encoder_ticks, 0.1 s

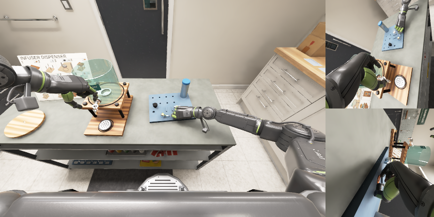R joints 55 46 -87 93 104 -14 -107, 526 -96 19, 74 21 -64, -27 96 1, 11, tips 17 29 105, 18 65 107, 6 44 67, -10 40 60, -21 40 54. L joints 53 85 -33 129 93 -70 -5, 381 298 279, 12 13 -98, -70 71 1, 27, tips 15 -18 125, 16 -76 125, 6 -44 74, -10 -40 66, -21 -39 60. Torso joints 456. Base. Head 0 52. Camera 97 2 599, 62 0 -78, 0 -100 0
2676,2577,1064,3105,3228,1892,833,11,17,29,105,18,65,107,6,44,67,-10,40,60,-21,40,54,2649,3020,1673,3516,3104,1250,1994,27,15,-18,125,16,-76,125,6,-44,74,-10,-40,66,-21,-39,60,456,0,0,2048,2048,2634

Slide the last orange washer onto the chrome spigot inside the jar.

2722,2590,1022,3129,3210,1902,880,7,18,30,105,19,61,106,6,44,65,-10,41,58,-21,40,53,2648,3022,1672,3517,3105,1252,1993,27,15,-18,124,15,-76,125,6,-44,75,-10,-40,66,-21,-39,60,457,0,0,2048,2048,2633
